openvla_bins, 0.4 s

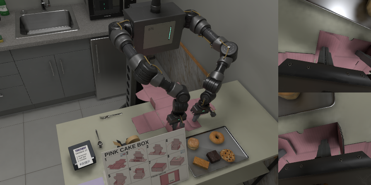R 219 216 1453, -5 70 72, -92 26 -31, 0. L 356 175 1496, -23 74 63, -89 11 -45, 0. Base. Camera 1194, 5 -70 -71

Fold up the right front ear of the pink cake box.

128 127 127 128 128 128 0 131 99 98 141 148 109 12 128 128 128
